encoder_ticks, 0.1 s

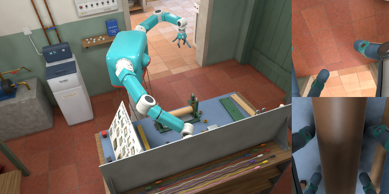R joints 54 68 -81 51 -75 63 -82, 464 -600 37, -1 1 -100, -32 -95 -1, 89, tips 0 -51 123, 51 0 123, 0 51 123, -51 0 124. L joints 60 83 -50 115 -84 93 -78, 399 373 262, 1 0 -100, -55 -83 0, 52, tips 0 33 123, 92 0 112, 0 -33 123, -95 0 110. Torso joints 566. Base. Camera 435 -1441 1292, -17 72 -67, 98 15 -8
2664,2825,1121,2630,1195,2764,1119,89,0,-51,123,51,0,123,0,51,123,-51,0,124,2727,2990,1476,3354,1087,3105,1166,52,0,33,123,92,0,112,0,-33,123,-95,0,110,566,0,0,2048

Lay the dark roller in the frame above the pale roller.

2665,2826,1121,2631,1195,2764,1120,68,0,-39,123,40,0,123,0,40,123,-40,0,124,2726,2990,1476,3354,1087,3104,1166,52,0,33,123,96,0,108,0,-33,123,-97,0,108,566,0,0,2048
